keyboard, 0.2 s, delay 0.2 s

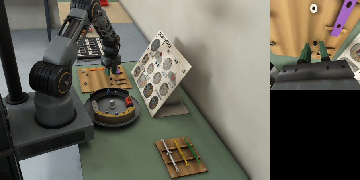R -84 764 1291, 0 100 0, 81 0 58, 27. Base. Camera 807, 4 56 83, 100 -7 0

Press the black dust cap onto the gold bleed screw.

> f7
